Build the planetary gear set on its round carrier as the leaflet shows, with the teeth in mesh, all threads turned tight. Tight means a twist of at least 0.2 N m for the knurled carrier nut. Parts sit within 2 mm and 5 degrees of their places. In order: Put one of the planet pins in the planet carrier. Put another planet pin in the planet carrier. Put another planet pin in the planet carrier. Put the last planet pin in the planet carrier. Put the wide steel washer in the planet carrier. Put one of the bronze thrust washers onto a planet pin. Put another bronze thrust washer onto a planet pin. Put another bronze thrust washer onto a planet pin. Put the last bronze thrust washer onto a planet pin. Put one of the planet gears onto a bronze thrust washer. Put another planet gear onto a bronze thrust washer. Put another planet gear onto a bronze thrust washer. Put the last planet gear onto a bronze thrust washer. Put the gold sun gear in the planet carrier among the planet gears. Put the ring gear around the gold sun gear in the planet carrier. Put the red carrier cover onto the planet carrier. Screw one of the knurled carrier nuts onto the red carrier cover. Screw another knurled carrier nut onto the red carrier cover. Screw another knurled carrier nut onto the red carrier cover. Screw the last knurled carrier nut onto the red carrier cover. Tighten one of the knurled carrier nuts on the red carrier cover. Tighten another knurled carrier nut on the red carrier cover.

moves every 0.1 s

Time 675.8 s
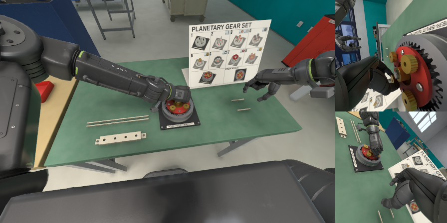C558 R577580319500600500433499575025t512513605i512566606m505536562r491533555l482533550e629563244 L520605339519571568404500528010t515476604i512446606m506462552r492464547l482465543e427534304 E493557

hold
hold
Lt498471488
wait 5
Lt498485495i503519493
Lt501500500i500501500
Lt500501500i500499500
Lt500501500i500499500
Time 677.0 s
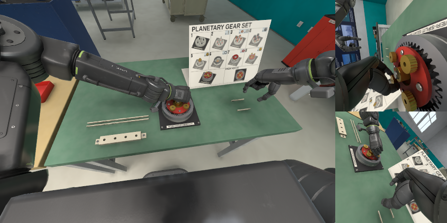C558 R577580319500600500433499575025t512513605i512566606m505536562r491533555l482533550e629563244 L520605339520571568404500528013t515479604i512443606m506462552r492464547l482465543e427534304 E493557

Lt500502500i500499500
Lt500502500i500498500
Lt499506500i501494499m500501504r500500501l500501502
Lt498505500i500495499m500501505r500502505
Lt498502500i500498499m499500506l501502505
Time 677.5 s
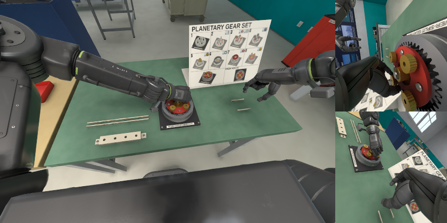C558 R577580319500600500433499575025t512513605i512566606m505536562r491533555l482533550e629563244 L520605339520571568404500528020t514484604i513438606m506463556r492466550l481466545e427534304 E493557

Lt498499501m499500505r500501503l500501503
Lt499498500m500500505r500500502l500500503
Lm500501503r500500502l500500501
Lm500500502l500500501
Lr500500502l500500501
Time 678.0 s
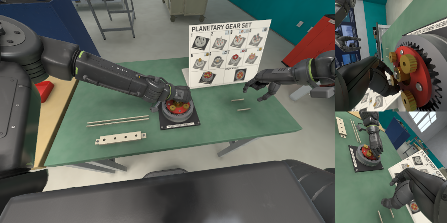C558 R577580319500600500433499575025t512513605i512566606m505536562r491533555l482533550e629563244 L520605339520571568404500528018t513482604i512439605m505464562r492466554l482467549e427534304 E493557

Lr500500502
Ll501501502
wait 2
L500499498500493500500
L501499498500486500500
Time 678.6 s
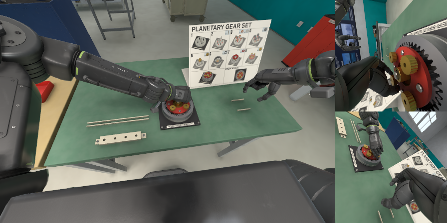C558 R577580319500600500433499575025t512513605i512566606m505536562r491533555l482533550e630563244 L520605339517571569403500524018t513482604i512439605m505464562r492466556l482468550e427534304 E493557

L502499498500481500500
L502499499501480500500e513506505
L502499499501479500500
L502499499501480500500
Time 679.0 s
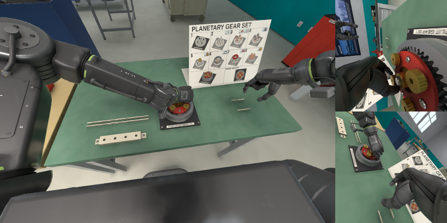C558 R577579319500600500433500575025t512513605i512566606m505536562r491533555l482533550e629563244 L520605339500571571400500500018t513482604i512439605m505464562r492466556l482468550e431536306 E493557

L500499498500486500500
hold
hold
hold
hold
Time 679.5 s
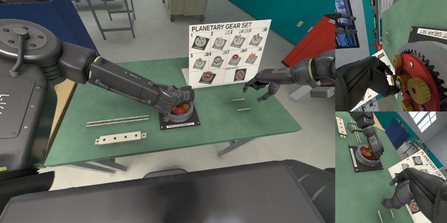C558 R577579319500600500433499575025t512513605i512566606m505536562r491533555l482533550e629563244 L520605339493571570400500491018t513482604i512439605m505464562r492466556l482468550e434537307 E493557

L500500500
L501500500500500499500
hold
hold
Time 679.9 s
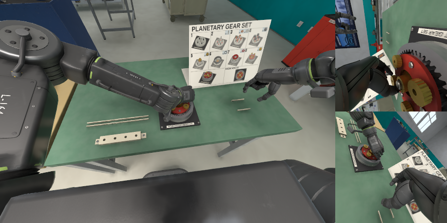C558 R577579319500600500433499575025t512513605i512566606m505536562r491533555l482533550e629563244 L520605339494571570400500491018t513482604i512439605m505464562r492466556l482468550e434538307 E493557

hold
Lt499498500i500503500
Lt499496500i500505500
Lt500496500
Lt500501500i500505500
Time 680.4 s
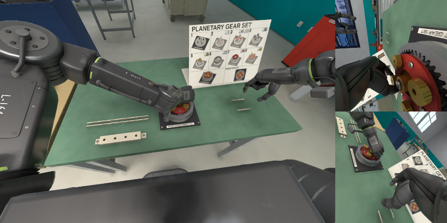C558 R577579319500600500433499575025t512513605i512566606m505536562r491533555l482533550e629563244 L520605339494571570400501491015t512480604i513443605m505464562r492466556l482468550e434538307 E493557

Lt500502500i500505500
Li500505500
Lt500499500i500502500
Lt501486497i502512496m500500499r500500499l500499499
Lt502474492i504523490m500500497r500500497l500500498
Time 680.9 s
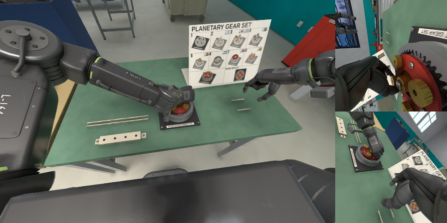C558 R577579319500600500433499575025t512513605i512566606m505536562r491533555l482533550e629563244 L520605339494571570400501491013t512481604i513446606m505464562r492466555l482468550e434538307 E493557

Lt504468488i506530485
Li504529485m500500497l501500498
L499499498500505500500m500500497r500500498l501500498
L498499499500510500500i504529485r500500498
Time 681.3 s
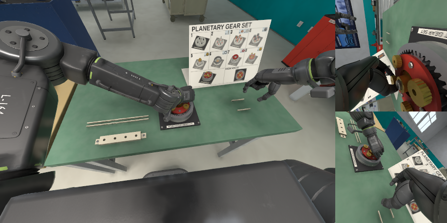C558 R577579319500600500433499575025t512513605i512566606m505536562r491533555l482533550e629563244 L520605339495571570400501492011t512479604i514448605m505463558r492466553l483467548e433538307 E493557

L497499499500514500500t505469487m500500497r500500498l500500498
L497499499500515500500
Lm500500498r500500498l500500498
L499499499500505500500m500500498r500500498
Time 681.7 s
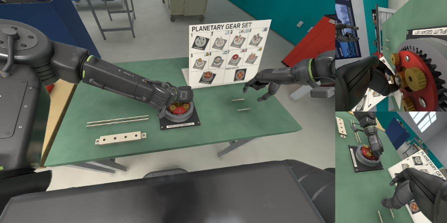C558 R577579319500600500433499575025t512513605i512566606m505536562r491533555l482533550e630563244 L520605339506571570400500508010t514478604i513447605m505463555r492466550l482467546e429537306 E493557

hold
Lt503471488m500499498r500499498l500499499
hold
L499499499501502500500
L499499499501506500500
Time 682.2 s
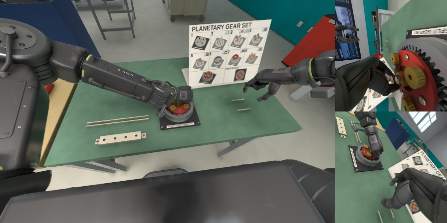C558 R577579319500600500433499575025t512513605i512566606m505536562r491533555l482533550e630563244 L520605339507571570400500509011t514478604i513447605m505462553r492466548l482466544e429536306 E493557

L498499499500511499500t502471488r499499499l500499499
L498499499500514499500
L498499499500514499500
L498499499500510500500
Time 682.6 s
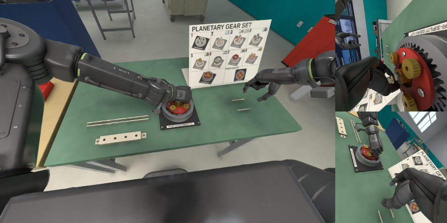C558 R577579319500600500433499575025t512513605i512566606m505536562r491533555l482533550e630563244 L520605339517570569403500523011t515478604i513447605m505462553r491465547l482465543e427535305 E493557

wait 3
L500500499t499478492i505524489r500499500
Lt499492498i501509497
Lt500501500i500499500r500501500
Lt500501500i500499500r500501500
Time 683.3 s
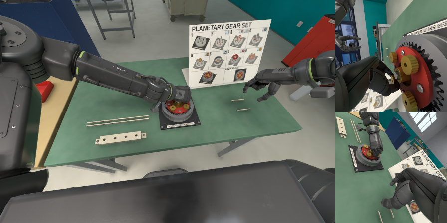C558 R577579319500600500433499575025t512513605i512566606m505536562r491533555l482533550e630563244 L520605339519571568404500527012t516479604i512445606m505462553r491464547l482465543e427534304 E493557

Lt500501500i500498500
Lt500501500i500498500
Lt499504500i500495500m500500501r500500501l500500501
Lt498504500m500501505l501502502
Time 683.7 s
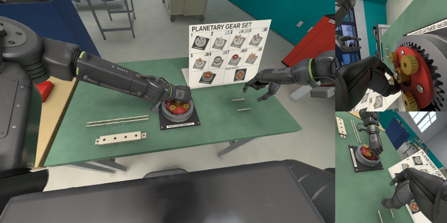C558 R577579319500600500433499575025t512513605i512566606m505536562r491533555l482533550e629563244 L520605339520571568404500528018t515482604i512441606m505462553r492465548l482465544e427535304 E493557

Lt497503501m500502506r500501505l500501504
Lt498499501m500501506r500501504l500501503
Lm500500505
Lm500499503r500500502l500500501
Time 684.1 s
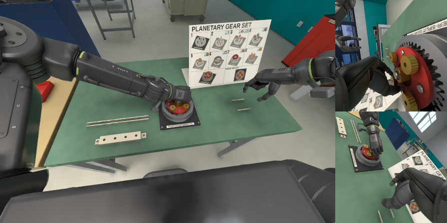C558 R577579319500600500433499575025t512513605i512566606m505536562r491533555l482533550e629563244 L520605339520571568404500528018t513483605i512439606m505464560r492466552l482467547e427535304 E493557

L499499499m500500502l500500501
Lr500500502
Lm500500501r500500502l501500501
Ll501500501
L499498499r500500502l500500501
L499491499l500500501
L499483498l500500501
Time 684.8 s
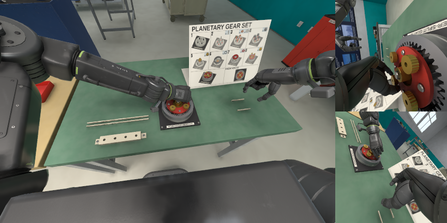C558 R577579319500600500433499575025t512513605i512566606m505536562r491533555l482533550e629563244 L520604339520571568404500528018t513482605i512439606m505464562r492466555l482467549e427534304 E493557

L496482493500495500500
L492486487500490500500e496488495
L488492481500484500500e495496497
L485496478500481500500e495501499
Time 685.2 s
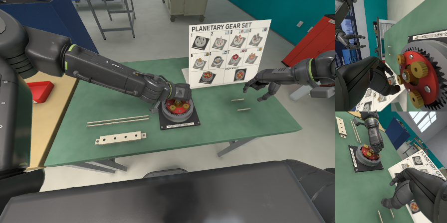C558 R577579319500600500433499575025t512513605i512566606m505536562r491533555l482533550e629563244 L518599336513571570402500518018t513482605i512439606m505464562r492466556l482467549e425529302 E493557

L484499476500478500500e498506502
L484499475500478500500e503506503
L484500475500478500500e507505504
L485501476500479500500e510503505
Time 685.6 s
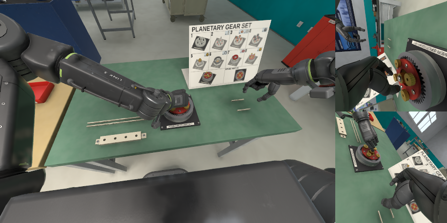C558 R577580319500600500433499575025t512513605i512566606m505536562r491533555l482533550e630563244 L512599327495571570400501492018t513482605i512439606m505464562r492466556l482467549e425532303 E493557

L487505481501483500500e514505505
L491510486501488500500e512509506
L495515492
L497516496500497501500
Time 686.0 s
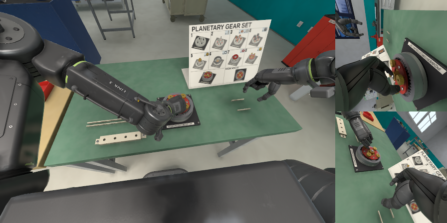C558 R577579319500600500433499575025t512513605i512566606m505536562r491533555l482533550e629563244 L508602322483570569403501475018t513482605i512439606m505464562r492466556l482467549e429534305 E493557

L498512498
L499506499
hold
hold
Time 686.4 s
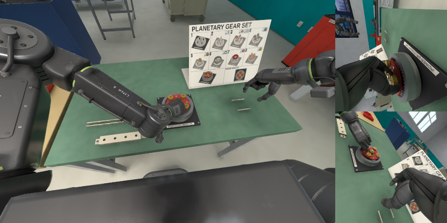C558 R577579319500600500433499575025t512513605i512566606m505536562r491533555l482533550e629563244 L508605322482570569403500474018t513482605i512439606m505464562r492466556l482467549e430537306 E493557

hold
L499499499t499496500i500504500
Lt499493500i500506500
Li500506500
Lt500499499i500507499
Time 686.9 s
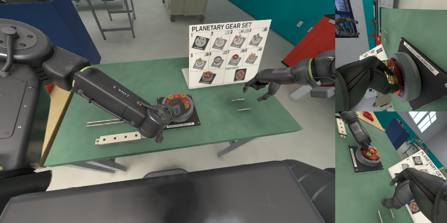C558 R577579319500600500433499575025t512513605i512566606m505536562r491533555l482533550e630563244 L508605322482570569403500474013t512479605i512444606m505464562r492466556l482467549e430537306 E493557

Lt500496499i500503499
L500499499t501484496i502514496m500500499r500500499
Lt502471490i504524490m500500497r500500497l500500498
Lt504464484i506530485l501500498
L499499498500501500500i504530485m500500497
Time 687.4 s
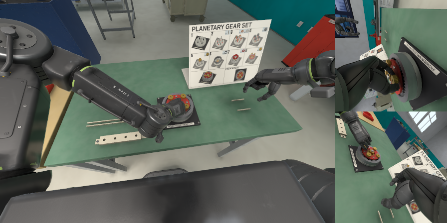C558 R577579319500600500433500575025t512513605i512566606m505536562r491533555l482533550e630563244 L508605322482570569403500474010t513478605i518447605m505464560r492466553l482467548e430536306 E493557

L499500497499506500500m500500497r500500498l501499498
L499499498500511500500t505466485r500500498
L498499499500514500500m500500497r500500498l500500498
L498499499500515500500
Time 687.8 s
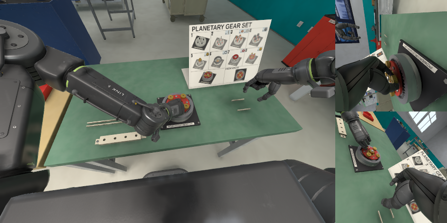C558 R577579319500600500433499575025t512513605i512566606m505536562r491533555l482533550e630563244 L508605322489571570401500485010t513477605i513446605m506464557r492466551l482466546e426536304 E493557

Lm500500497r500500498l500500498
L499499499
L499499499500502499500
Lt503467485m500499499r500499498l500499499
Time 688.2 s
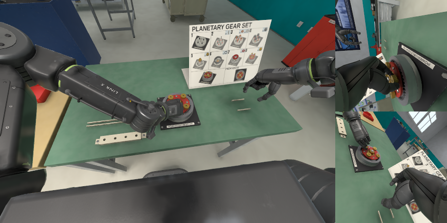C558 R577579319500600500433499575025t512513605i512566606m505536562r491533555l482533550e630563244 L508605322495571570400500493010t514477605i513446605m506464554r492466550l482466544e423535303 E493557

hold
hold
L500499499500503500500
L500499499500507500500
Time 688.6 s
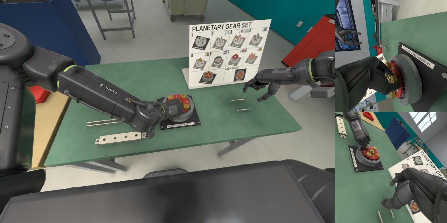C558 R577579319500600500433499575025t512513605i512566606m505536562r491533555l482533550e630563244 L507605322496571570400500494010t514477605i513446605m506463553r492466548l482465544e422536303 E493557

L499499499500509500500t502467485r500499499l500500499
L499499499500509500500
L499499499500507500500
hold
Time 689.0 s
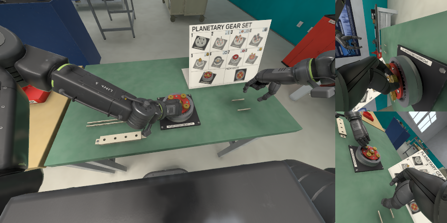C558 R577579319500600500433499575025t512513605i512566606m505536562r491533555l482533550e630563244 L507605322503571570400499504010t515476605i513445605m506463553r492465547l482465543e419535302 E493557

hold
hold
L500499499500506499500e496497497
L499499499500511499500t500468486i506531484r499499500
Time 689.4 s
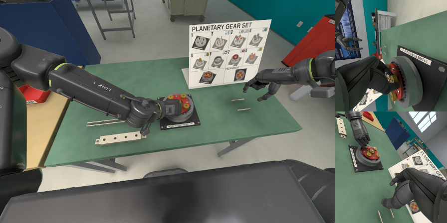C558 R577579319500600500433500575025t512513605i512566606m505536562r491533555l482533550e630563244 L507605322506571570400500509010t515476605i513445605m506463553r492465547l482465543e419534301 E493557

hold
hold
hold
hold
L500500499500506500500
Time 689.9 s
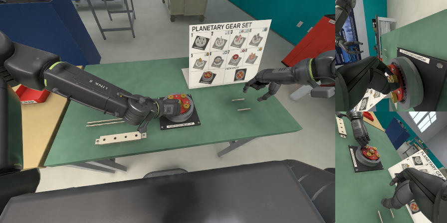C558 R577579319500600500433499575025t512513605i512566606m505536562r491533555l482533550e630563244 L507605322510571570401500514010t515476605i513445606m506463553r491464547l482465543e417533300 E493557

L499500500500510500500
L499500500500510500500
hold
hold
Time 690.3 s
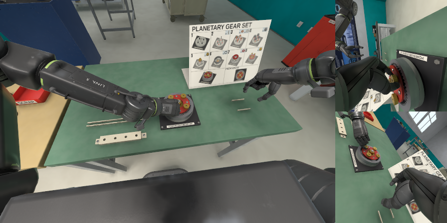C558 R577579319500600500433499575025t512513605i512566606m505536562r491533555l482533550e630563244 L507605322516571568403500523010t515476605i513445606m506463553r491464547l482465543e415532299 E493557

L501499499500501499500t498469486
hold
hold
L500499499500500500500
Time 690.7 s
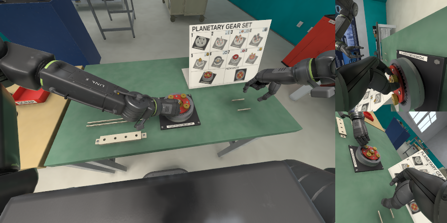C558 R577579319500600500433500575025t512513605i512566606m505536562r491533555l482533550e630563244 L507605322517571568403500524010t515476605i513445606m506463553r491464547l482465543e415533299 E493557

hold
hold
hold
L499499499500500500500t497469486i506532483
hold
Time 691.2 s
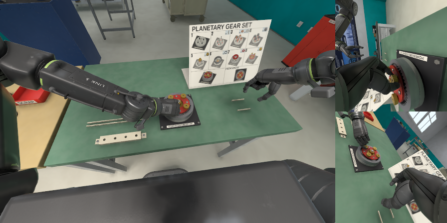C558 R577579319500600500433499575025t512513605i512566606m505536562r491533555l482533550e630563244 L507605322516571568403500523010t515476604i513445606m506463553r491464547l482465543e415532299 E493557

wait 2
Lt499471487i506531484
Lt498485496i503516495
Lt500501500i501500500
Li500499500
Lt500502500i500499500
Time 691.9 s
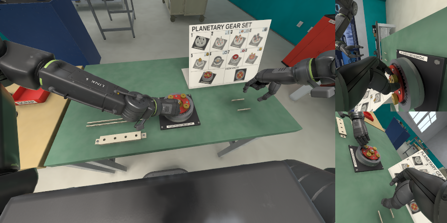C558 R577579319500600500433499575025t512513605i512566606m505536562r491533555l482533550e630563244 L507605322516571568403499523013t515478605i513443606m506463553r491464547l482465543e415532299 E493557

Lt499502500i499499500
Lt499503500i500497500
Lt498505499i500495499m500501504r500500502l501502502
Lt498503500i500497500m500501506r500502505l500501504
Li500499500m500501506r500501503l500501503
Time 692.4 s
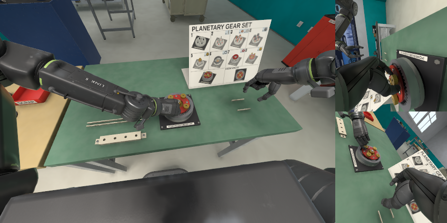C558 R577579319500600500433499575025t512513605i512566606m505536562r491533555l482533550e630563244 L507605322516571568403500523019t514483604i513439605m506464556r491465549l482467544e415532299 E493557

Lt499500500m500500505r501502504l500499504
Lm500500504r501502503l501501504
hold
Lr500500502
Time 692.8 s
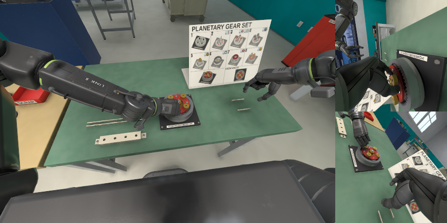C558 R577579319500600500433499575025t512513605i512566606m505536562r491533555l482533550e630563244 L507605322516571568403500523019t513483604i513439606m506464562r492467554l482468550e415532299 E493557

Ll500500501
hold
Lr500499501
L500495499500501499500
L501487499
L503483500501498499500
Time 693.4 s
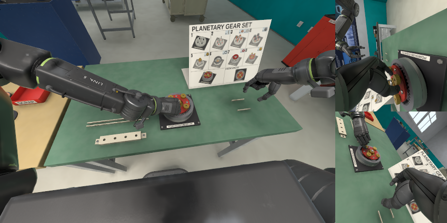C558 R577579319500600500433500575025t512513605i512566606m505536562r491533555l482533550e630563244 L507602322517571568403500524019t513483604i513439606m506464562r492466555l482467550e414531298 E493557

L506484500501494500500
L511489500500488500500
L515494501500484500500
L518498501500480500500
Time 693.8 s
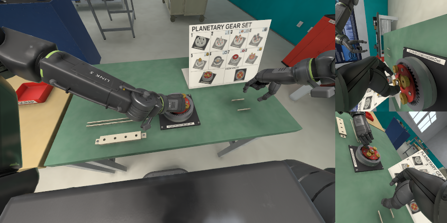C558 R577579319500600500433500575025t512513605i512566606m505536562r491533555l482533550e630563244 L511599323506571570400500509019t513483604i513439606m506464562r492466555l482467550e420527300 E493557

L519499501501479500500e540501515
L519499501501479500500e544501513
L519499501501479500500e544501511
L519499501500479500500e546503508
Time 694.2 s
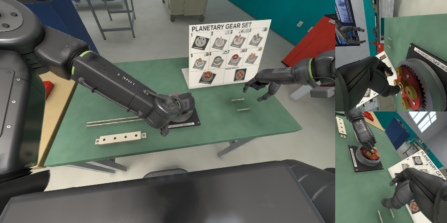C558 R577579319500600500433500575025t512513605i512566606m505536562r491533555l482533550e629563244 L517599324488571569401500483019t513483604i513439606m506464562r492466555l482467550e435528304 E493557

L518500501500479500500e545503506
L515503501501482500500e537509506
L511508500501488500500e526516506
L506513499501493500500e512525508
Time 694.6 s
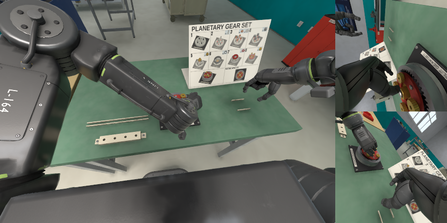C558 R577579319500600500433499575025t512513605i512566606m505536562r491533555l482533550e629563244 L522601324474571566407500464019t513483604i513439606m506464562r492466555l482467550e448531307 E493557

L501516499e502530508
L500513499e499525506
Le499514503
hold
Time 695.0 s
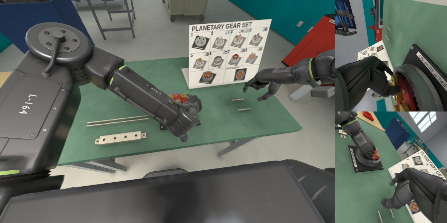C558 R577579319500600500433500575025t512513605i512566606m505536562r491533555l482533550e629563244 L523604324473571565407500462019t513483604i513439606m506464562r492466555l482467550e448539309 E493557

hold
L499500499
hold
L498500499
hold
L498500499
Li500503499
Lt500496500i500507499
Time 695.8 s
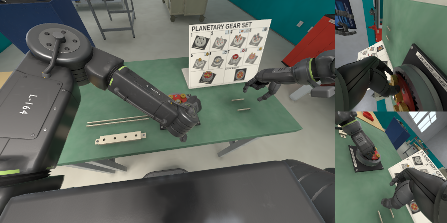C558 R577579319500600500433499575025t512513605i512566606m505536562r491533555l482533550e629563244 L522605324473571566407500462018t513483604i513439606m506464562r492466555l482467550e448539309 E493557

Li500506500
Lt500496500
Lt500496500i500499500
Lt500494499i501508498
Lt501482495i503520493m500500498r499500498l500500498
Lt503472489i505529487m500500497
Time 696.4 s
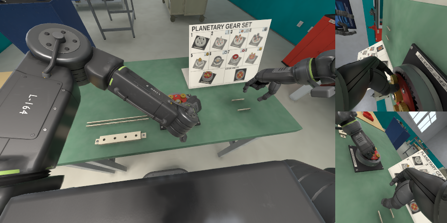C558 R577579319500600500433499575025t512513605i512566606m505536562r491533555l482533550e629563244 L522605324473571566407500462011t513478604i513445605m506464561r492466554l482467549e448539309 E493557

Lt503470487i506530485r500500497l501500498
L499499498500503500500t503469487i506530485m500500497l501500498
L498499498500509500500m500500497r500500498
L498499498500513500500r500500498l500500498
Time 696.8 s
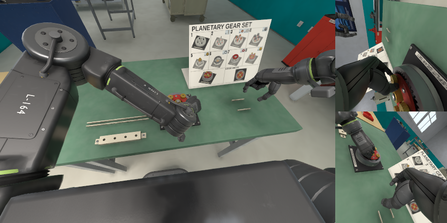C558 R577579319500600500433499575025t512513605i512566606m505536562r491533555l482533550e629563244 L522605324477571567405500468010t514477604i513446605m506464557r492466552l483467547e447539309 E493557

L498499498500515499500m500500497r500500498l500500498
L498499498500512499500
L499499498500508500500i506531485m500500497r500500498l500499498
hold
